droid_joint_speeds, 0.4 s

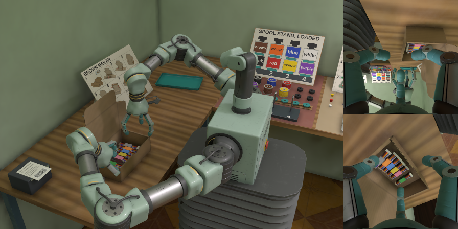R joints 115 18 -105 101 -96 94 122, 456 -36 954, 0 0 -100, -31 95 0, 93, tips 0 -55 146, 47 27 147, -47 27 147. L joints 93 64 -80 110 -87 91 49, 437 223 970, -1 -57 -82, 87 40 -29, 45, tips 0 31 133, 27 -15 132, -26 -15 133. Torso joints 267. Base. Camera -162 1054 1817, 33 -78 -54, -92 -39 -1

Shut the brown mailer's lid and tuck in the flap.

[0.00, 0.00, 0.00, 0.00, 0.00, 0.00, 0.00, 0.34, 0.000, 0.000, 0.000, 0.000, 0.000, 0.000, 0.000, 0.000, 0.000, 0.00, 0.00, 0.00, 0.00, 0.00, 0.00, 0.00, 0.68, 0.000, 0.000, 0.000, 0.000, 0.000, 0.000, 0.000, 0.000, 0.000, 0.000, 0.010, 0.028, -0.107]
